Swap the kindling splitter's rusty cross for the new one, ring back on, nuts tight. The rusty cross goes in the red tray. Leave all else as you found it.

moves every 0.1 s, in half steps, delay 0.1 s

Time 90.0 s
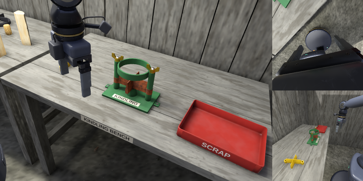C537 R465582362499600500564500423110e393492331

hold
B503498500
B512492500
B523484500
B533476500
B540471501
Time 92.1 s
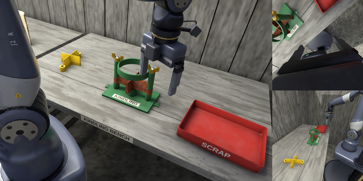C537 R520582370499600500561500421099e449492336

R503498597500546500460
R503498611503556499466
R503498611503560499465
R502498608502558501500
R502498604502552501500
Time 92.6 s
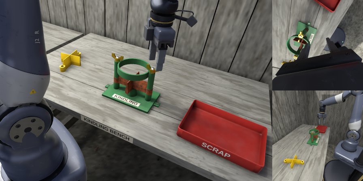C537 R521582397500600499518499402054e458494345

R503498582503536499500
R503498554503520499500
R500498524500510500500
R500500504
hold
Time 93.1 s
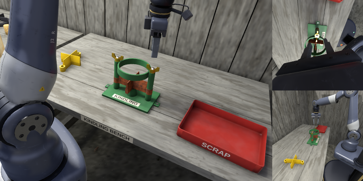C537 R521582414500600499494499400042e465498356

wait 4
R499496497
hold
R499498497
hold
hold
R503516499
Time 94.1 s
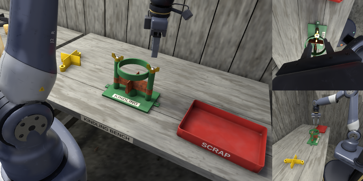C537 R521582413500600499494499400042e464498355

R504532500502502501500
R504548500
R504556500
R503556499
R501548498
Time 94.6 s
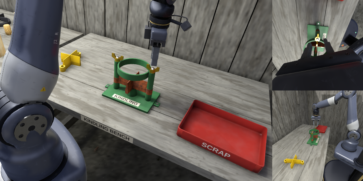C537 R522591414499600500493500400042e467499358

R501534498
R501522498
hold
R498502499
hold
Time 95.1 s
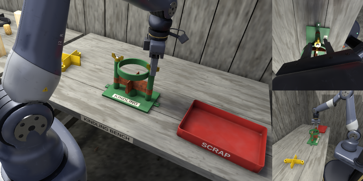C537 R523600414500600500493500400042e470501360

R499498497500500500460
R499498497500500500460
R499498497500500500461
hold
hold
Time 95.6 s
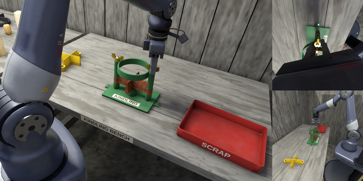C537 R522600414500600500493500400019e470501360

hold
hold
hold
R501500498500456500500
R501500498501410498500
R501500498501392498500
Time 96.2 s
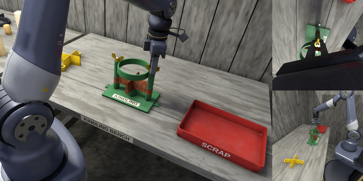C537 R522600414500600500526500403018e470501360

R501500498499390497500
R501500498499390497500
R501500498498398499500
R501500498498438499500
R501500498500478500529
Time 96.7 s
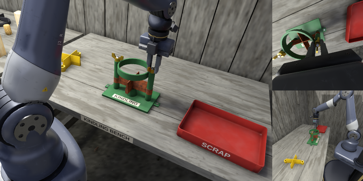C537 R522600414500600500590500457018e470501360

hold
hold
hold
hold
hold
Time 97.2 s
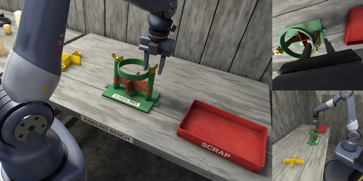C537 R523600414499600500592501461048e470501360

hold
hold
R498494471500506500500
R500492445500512500500
R519490447501514498500
R540490465500514500500
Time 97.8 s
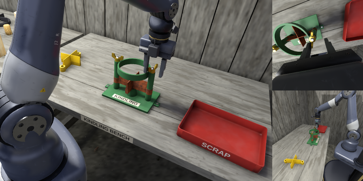C537 R523599406500600500590500456048e468499357

R546492490500514500500
R545496511500516500500
R537498530500514500500
R525498537500514500500
R501498542501514498500
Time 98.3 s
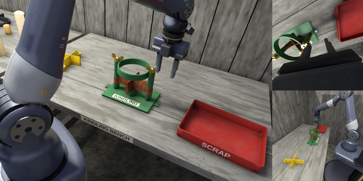C537 R534598408499600500583501444047e474502359

R477500538501514498500
R459498523500514500500
R449498506500514500500
R450500484500514500500
R461500465502514501500
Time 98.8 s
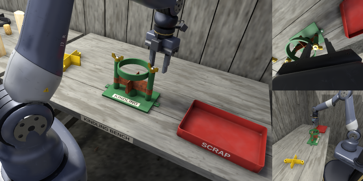C537 R526598414500600500575500433047e472502361

R475498452502514501500
R493498447500514500500
R518498453499514502500
R537498466499514502500
R543498491500514500500
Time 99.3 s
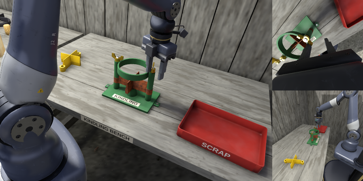C537 R524598403499600501565501424048e467498354

R542500514498514499500
R534500532498514499500
R522498540501514498500
R498498543501514498500
R474498539500514500500
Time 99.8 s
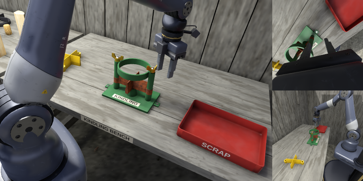C537 R533598409500600500554500416047e474502359

R455498522502514501500
R447498496503514499500
R448498479501514498500
R454500466500514500500
R476500455499514502500
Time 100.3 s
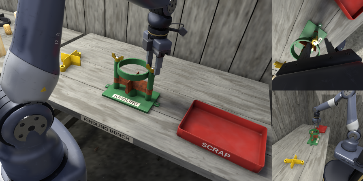C537 R521597410501600500542500409048e468499358

R501498448499514502500
R524498460500512500500
R541498477500512500500
R547498497500514500500
R543498510500514500500
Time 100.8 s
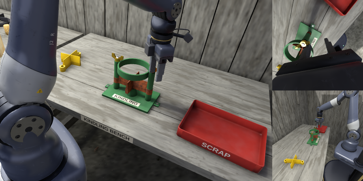C537 R525597401500600500530500405048e467498353

R529498528500514500500
R512500542500514500500
R487500544500514500500
R468498538501514498500
R454498521501514498500
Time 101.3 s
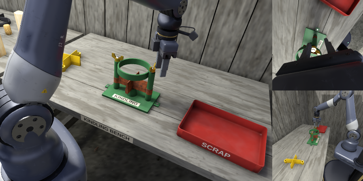C537 R527597411500600500516500401047e471501359

R447498501502514501500
R451500478502514501500
R460498463500514500500
R481498454500514500500
R506498452500514500500
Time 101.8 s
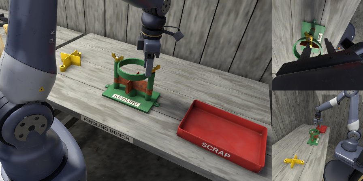C537 R516597407500600500504500400048e464497355

R527500464500514500500
R540498483500514500500
R548498500499514502500
R546498514500514500500
R529500533500514500500
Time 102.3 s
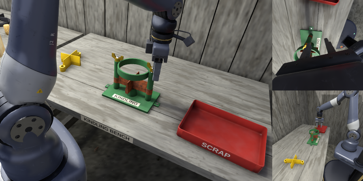C537 R525597402499600500490500400047e467498353

R508500547500514500500
R481498544501514498500
R460498531501514498500
R449498517500514500500
R450500509502512501500
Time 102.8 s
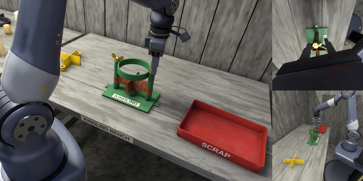C537 R521597412500600500476500403047e467499358

R482504505502508501500
R519508506
R529510504
R519506502
hold
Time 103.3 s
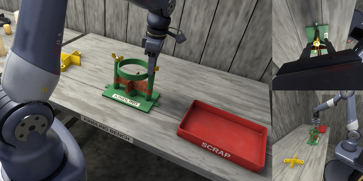C537 R522599413500600500472500404047e469500359

R503500499
hold
hold
R499498497500500500460
R499498497500500500460
R499500497500500500460
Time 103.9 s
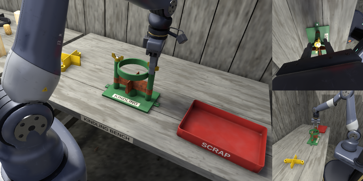C537 R522599414500600500472500404033e469500360

R500500500500500500467
hold
hold
R499498497500492500500
R499498497500454500500
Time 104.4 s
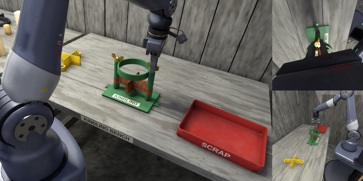C537 R523599414500600500473500404019e469500360

R499498497500414500500
R499498497501398498500
R501498498501400498500
R501494498498438499500
R499490497
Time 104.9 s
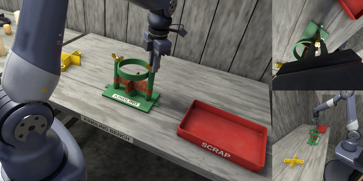C537 R523599414500600501548500412019e469500360

R499492497500496500500
hold
hold
R499478497
R498458495500498500500
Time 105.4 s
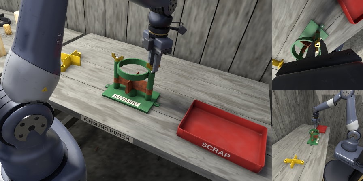C537 R523597414500600500552500414019e469500360

R494456480500490500500
R489470460500480500500
R483504435500468500500
R479538419500458500500
R478562416500450500500
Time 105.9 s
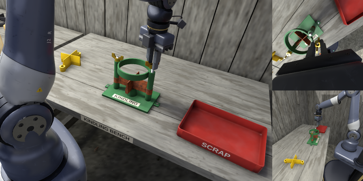C537 R519594401500600501571500429019e462496350

R479574423498446499500
R482584433498444499500
R483592440498444499500
R487598450500448500500
R490600463500452500500
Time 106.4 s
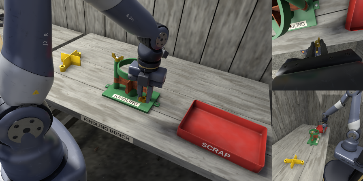C537 R514615384500600500595500469019e464496349

R494592478500464500500
R498578490501478498500
R500554496501490498500
R499530497
R500512500
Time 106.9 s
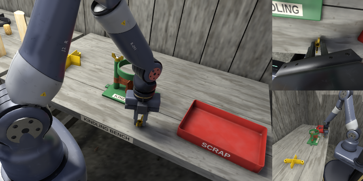C537 R513636380500600500600500492019e479503357

R500502500500500500523
hold
hold
hold
hold
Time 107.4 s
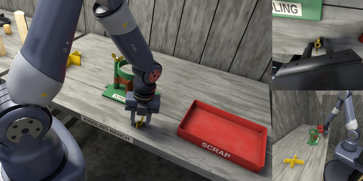C537 R514637380500600500600500492041e479503357

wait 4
R500500500
R499500502
hold
hold
hold
R501480498
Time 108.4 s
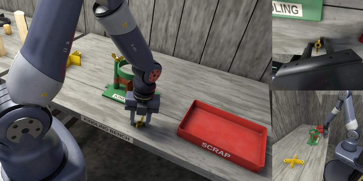C537 R513637380500600500600500492041e479503357

R500456500500504500500
R497430503500516500500
R493412510500530500500
R488402523500544500500
R482404536500552500500
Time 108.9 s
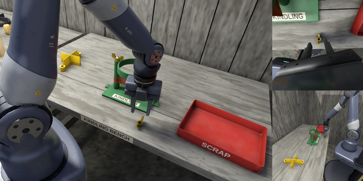C537 R513620382500600500597500475042e469498351

R475412546499558502500
R470418557501564503500
R469426565502566501500
R466432572502568501500
R462440577502568501500
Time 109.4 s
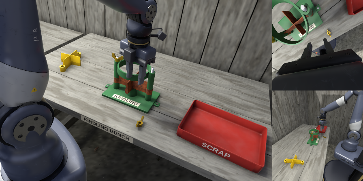C537 R505597397501600500568500426042e455494345

R460448581501568503500
R458456586501566503500
R459466589502562501500
R460484585502554501500
R463500578502544501500
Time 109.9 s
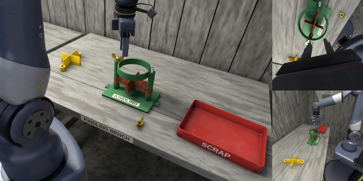C537 R494585421501600500514500401042e453494351

R474516554501530503500
R487526525502518501500
R495518507500510500500
hold
R501500498
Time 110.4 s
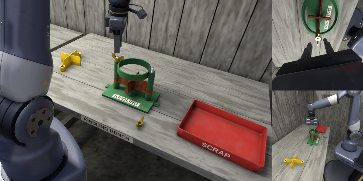C537 R489589431500600499492499400042e455497360

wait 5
R502498496
hold
hold
hold
R500514496
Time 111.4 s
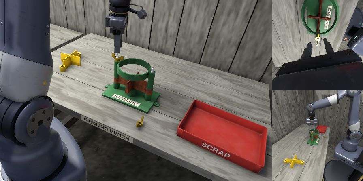C537 R489589431500600500493500400042e455497360

R500530496
R500540496
R501542498
R501532498
R501520498
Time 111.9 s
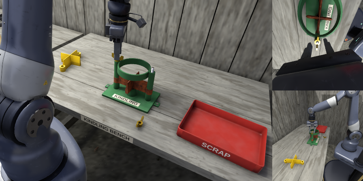C537 R489597430500600500493500400042e457498363

R501508498
hold
hold
R499498497502500501460
R499500497502500501460
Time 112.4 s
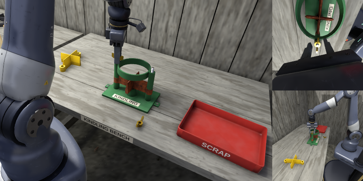C537 R489600430500600500493500400042e457499364

R501500498500500500460
hold
hold
hold
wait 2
R499498497500454500500
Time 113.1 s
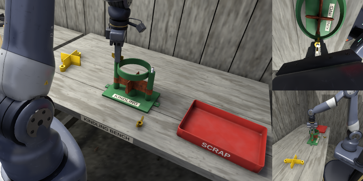C537 R489600430500600500493500400018e457498364

R499498497501408498500
R500498496501390498500
R500498496500390500500
R500498496498392499500
R500498496499396497500
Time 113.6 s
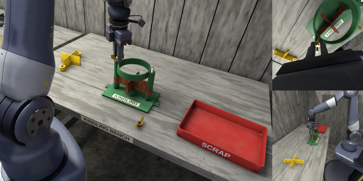C537 R489600431500600501562501422018e457498363

R501498494499436497500
R501498494498478499529
hold
hold
hold
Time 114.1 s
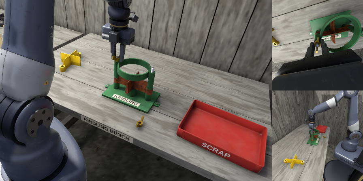C537 R489600430500600500592500461028e457498363

hold
hold
hold
hold
R500496471500506500500
R502492446502512501500
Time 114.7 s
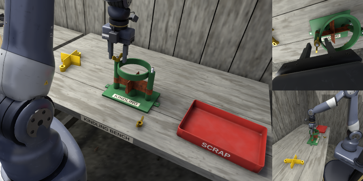C537 R489600429500600500592500460047e457498362

R519490447502514501500
R540490465500514500500
R548494491498514499500
R545496511500514500500
R536498527500514500500
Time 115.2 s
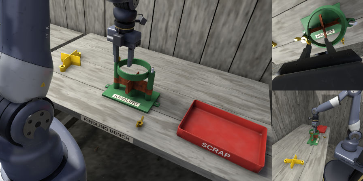C537 R496598421500600500586500450048e457497358

R525498537500514500500
R502498540501514498500
R479498539501514498500
R459498523500514500500
R451498507502514501500
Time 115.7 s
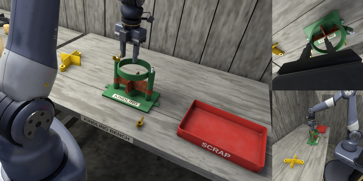C537 R499598430500600500579500439047e461500365

R450500484502514501500
R459500464500514500500
R475500452500514500500
R493498447500514500500
R518498453499514502500
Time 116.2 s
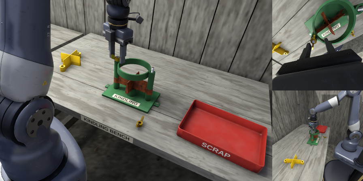C537 R488598425501600500570500429048e455497359

R537498466499514502500
R544498489500514500500
R542498514500514500500
R535498531500514500500
R523500541501514498500
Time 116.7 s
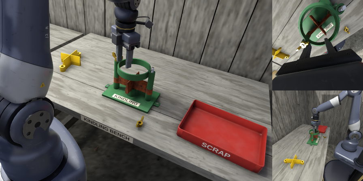C537 R496597420499600500560500420048e458496357

R498500543501514498500
R472498538500514500500
R456498520500514500500
R449498497502514501500
R449498477502514501500
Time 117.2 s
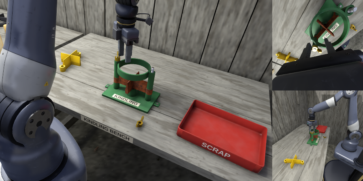C537 R494597429500600500548500413047e459499363

R456500465500514500500
R476500455500512500500
R500498450499512502500
R525498459499514502500
R541498477500514500500
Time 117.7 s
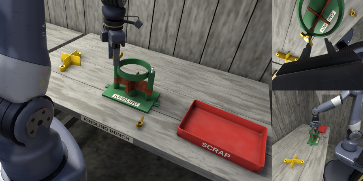C537 R486597420500600500537500407048e453495355

R548498495500514500500
R545498511500514500500
R531498529500514500500
R512498542500514500500
R487500544501514498500
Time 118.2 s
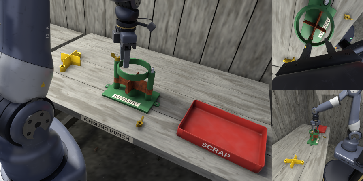C537 R496597421499600500524500403047e458497357

R468500538501514498500
R454498519500514500500
R450498500502514501500
R451498478502514501500
R460498463500514500500
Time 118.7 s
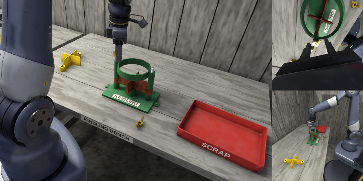C537 R488597428500600500510500401047e456497360

R483498453500514500500
R506500452499514502500
R527500464499514502500
R541498481500514500500
R548498500500514500500
